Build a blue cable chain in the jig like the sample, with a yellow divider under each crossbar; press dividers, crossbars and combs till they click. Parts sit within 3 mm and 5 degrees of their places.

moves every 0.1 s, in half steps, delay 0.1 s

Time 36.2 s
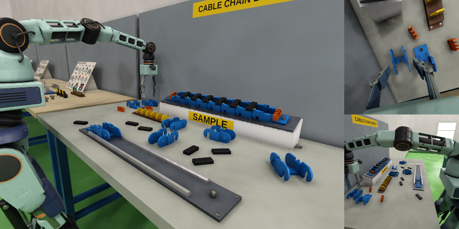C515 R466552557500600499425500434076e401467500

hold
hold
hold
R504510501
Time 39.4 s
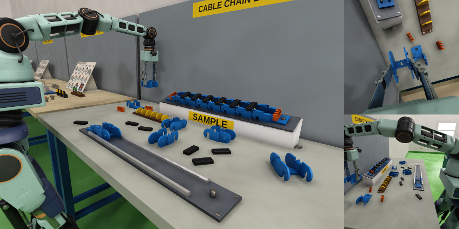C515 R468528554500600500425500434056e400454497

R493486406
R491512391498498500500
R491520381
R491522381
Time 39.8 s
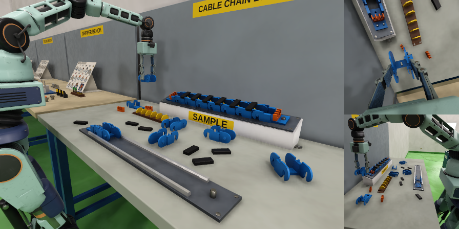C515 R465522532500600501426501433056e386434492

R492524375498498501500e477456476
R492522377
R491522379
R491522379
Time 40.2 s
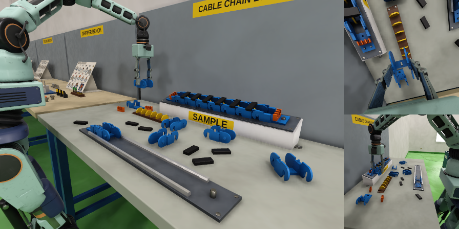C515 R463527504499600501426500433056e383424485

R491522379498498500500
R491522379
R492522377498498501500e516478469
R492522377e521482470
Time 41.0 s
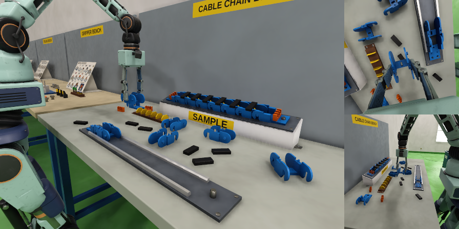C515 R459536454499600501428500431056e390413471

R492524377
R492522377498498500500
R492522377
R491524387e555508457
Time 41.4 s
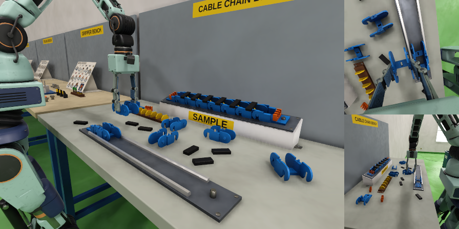C515 R456541428499600501428500430056e401411461

R492526402
R494526431
R496526462498498500500
R499518487
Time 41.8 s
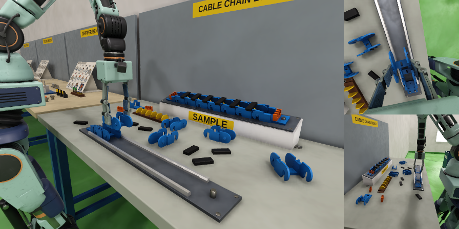C515 R454547406499600501429500430056e414414450

hold
hold
R500498500
hold
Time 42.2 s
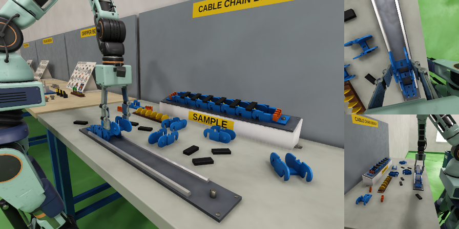C515 R454549405499600500429499429056e414414450

hold
R500504502
R497508503
R497518503
R500526502
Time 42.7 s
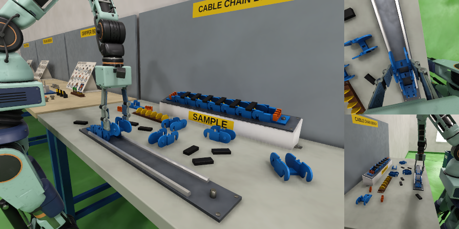C515 R454550406499600500429499429056e414415450

R500532500502502500500
R500534500
R500528500500500500500
R500522500
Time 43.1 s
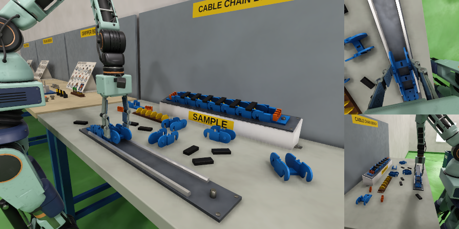C515 R454557406499600501429499430056e419418449

R500514500
R500510500
hold
hold
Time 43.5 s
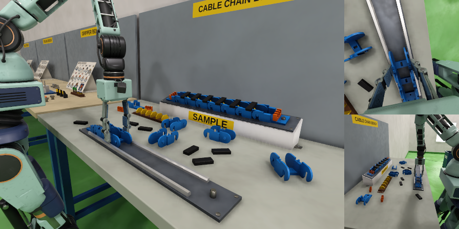C515 R454560406499600500429499430056e422420448

R500502500500500500512
hold
hold
hold
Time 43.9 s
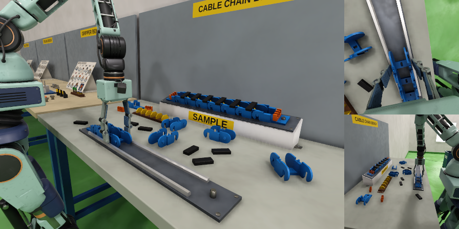C515 R454560406499600500429499430069e422420448

hold
hold
R500482500
R503464503500498500507
R515448516500486500500e465478518
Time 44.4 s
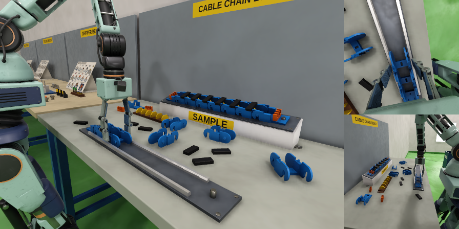C515 R454558406499600500429499429069e421419449

R530444530500472500500e462480522
R549464546500456500500
R564486558500444500500
R569498563500440500500
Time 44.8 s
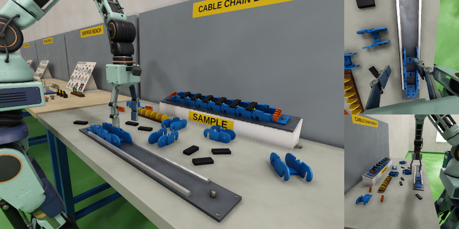C515 R462548413499600500450500414076e414415452

R569500565500438500500
R569500565500438498500
R571500564500438498500e520524513
R571500564500438498500e522526511
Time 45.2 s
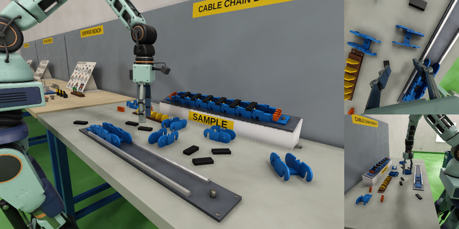C515 R478548427499600500494500400076e417419455

R569500565502438499500e525528508
R567500563502440499500
R567500563500440498500
R566504561500442498500
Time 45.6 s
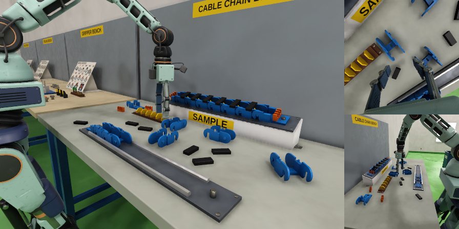C515 R493548441499600500541500409076e423426457

R560508553500448498500
R539514536500464498500
R520518519502482499500
R508512508
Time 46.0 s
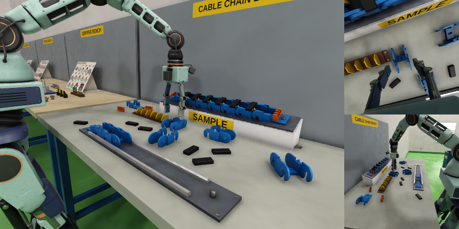C515 R504551451499600499568500427076e429434458

hold
R500500500500500498500
hold
hold
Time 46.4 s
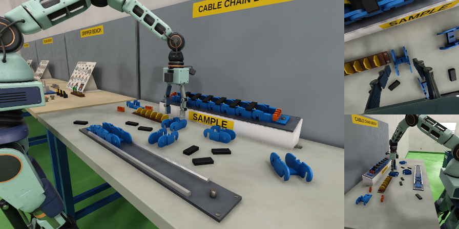C515 R505552451500600500570500428076e430435457

R500510500
R500522498
R500538498
R500546500500500500490
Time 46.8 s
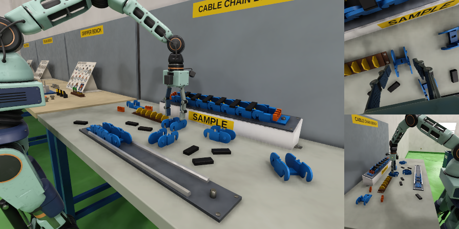C515 R505556451500600500569500428076e431437457

R500540500
R500524500
R498512500
R500504500
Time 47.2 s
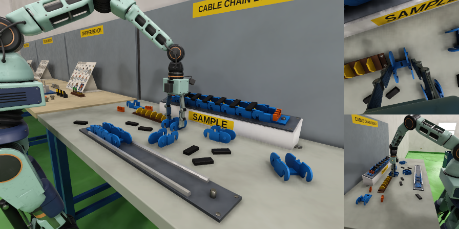C515 R505563451500600500570500428066e433440458

hold
R500500498498502500460
R500500500498502500460
R500500500500500500460
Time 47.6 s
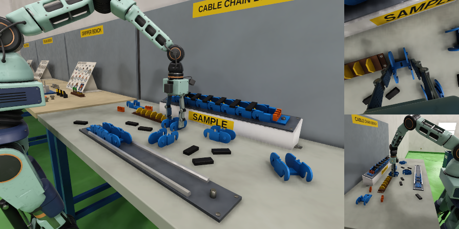C515 R505563451500600499569500427057e433441458

R500500500500498500490
R500500500500500500490
R500500500500500500490
hold
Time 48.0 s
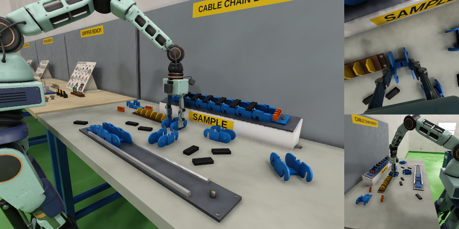C515 R505563451500600499569500428057e433441458

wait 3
R500482500
R499460498500502500500
R489432485500512500500e473460500
R477420468500526502500e466448496
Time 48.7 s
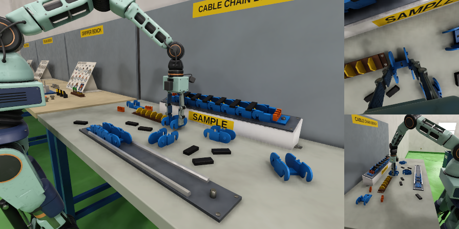C515 R505558451500600499569499427057e432438458

R464438444500544500500e467448490
R450472425500558500500e472458487
R445494417500564502500e480470487
R447496418500562502500e486478489
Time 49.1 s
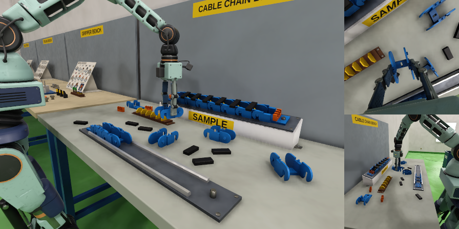C515 R497546440501600500543499410056e425427456

R446498415500564502500
R445498417500564502500
R445498417500562502500
R446498415498562501500
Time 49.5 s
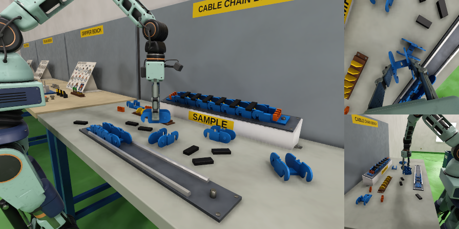C515 R485546422500600500496500400056e422422452

R444498415498564501500e497492487
R447498420500562500500e501496488
R451504427500558500500e508498485
R456510434498550501500
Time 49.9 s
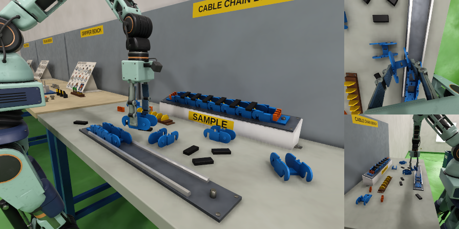C515 R473545404500600500450500413056e421419449

R471516456498534501500
R487520478500516500500
hold
R499504498
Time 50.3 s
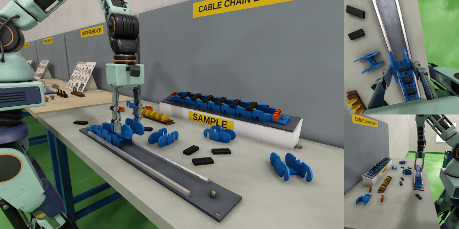C515 R466549394499600500429499430056e424421445

hold
hold
hold
R501504502
R501508502
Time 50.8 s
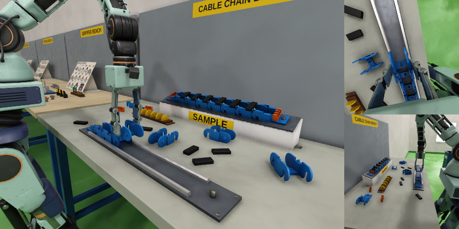C515 R466549394499600499429499430056e424421445

R502518500
R500526500
R500532500
R500534500
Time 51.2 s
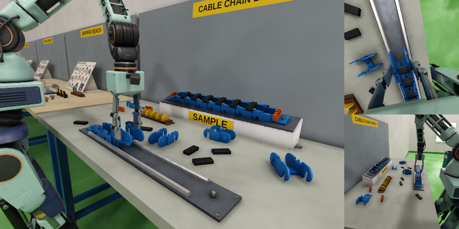C515 R466554394499600499429499430056e426422445

R500530500
R500524500
R500514500
R500508500
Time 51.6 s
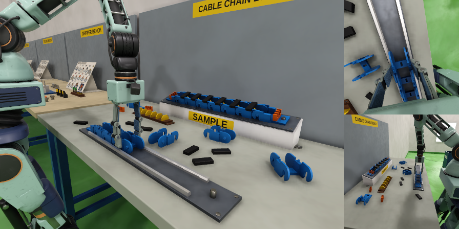C515 R466560394499600499429499430056e429426444

R500504500
hold
hold
R500502500500500500512
hold
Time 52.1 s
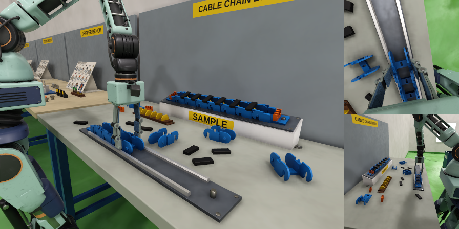C515 R466560394499600499429499430058e430426443

hold
hold
hold
hold
R500484500
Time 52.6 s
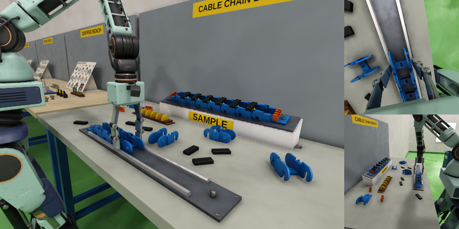C515 R466561394499600499429499430069e430426443

R501464502500502500507
R510446509500516500500
R523442516500534500500e477492536
R537462525500556500500e493516546
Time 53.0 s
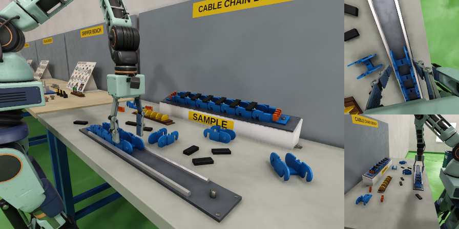C515 R468552395500600500423499436076e425423447

R551486535500574500500
R555500537500580500500
R557502538500582500500
R555502537500582500500
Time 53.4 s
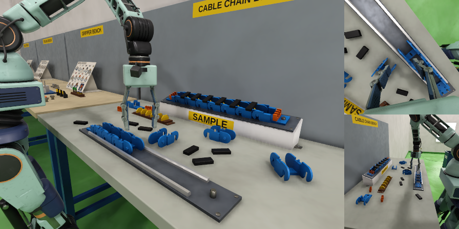C515 R477548401499600499402499479076e427429455

R555504537500582498500e515548532
R551506535500576498500e514548528
R544508531502568499500e514542520
R532512522502548499500
